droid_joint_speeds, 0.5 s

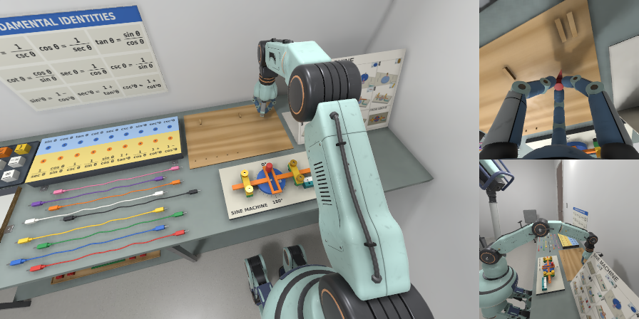R joints 5 49 54 1 66 138, 636 -52 50, 1 0 -100, -79 -61 0, 11, tips 0 -14 146, 12 7 146, -12 7 146. Torso joints 199. Base. Camera 45 193 635, 53 -13 -84, -24 -97 0

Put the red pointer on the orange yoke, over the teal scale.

[0.09, -0.54, 0.81, 0.02, -0.27, -1.88, 1.00, 0.000, 0.000, 0.000, 0.000, 0.000, 0.000, 0.000, 0.000, 0.000, 0.000, 0.000, 0.000, 0.000]
